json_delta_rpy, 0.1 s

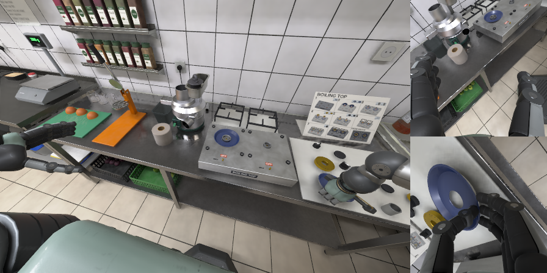R 516 -441 874, 28 -27 -92, -68 62 -39, 0, tips 0 -8 144, 23 5 146, 0 7 146, -23 4 145. L 280 477 1160, 73 -46 -51, -65 -70 -30, 126, tips 0 76 145, 23 -74 147, 0 -74 147, -23 -74 147. Base. Head 16 45. Camera 131 22 1474, 68 19 -71, 27 -96 0

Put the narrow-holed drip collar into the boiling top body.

{"right": {"position": {"x": 1.7, "y": 4.6, "z": 17.4}, "rotation": {"roll": -1.7, "pitch": -1.7, "yaw": 1.0}, "thumb": {"thumb_x": 0.0, "thumb_y": 1.6, "thumb_z": -1.4}, "middle": {"middle_x": 0.0, "middle_y": -1.1, "middle_z": -0.5}, "ring": {"ring_x": 0.0, "ring_y": -1.0, "ring_z": -0.8}}}
